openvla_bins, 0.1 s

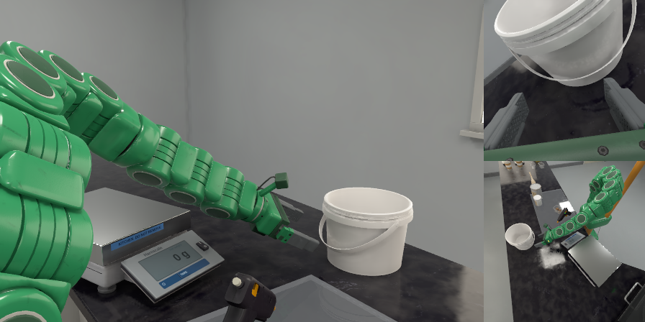R 133 149 1025, 80 41 44, 20 50 -84, 94. Camera 464, 0 -97 -24

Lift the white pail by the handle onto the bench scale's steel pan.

132 133 133 128 128 128 255
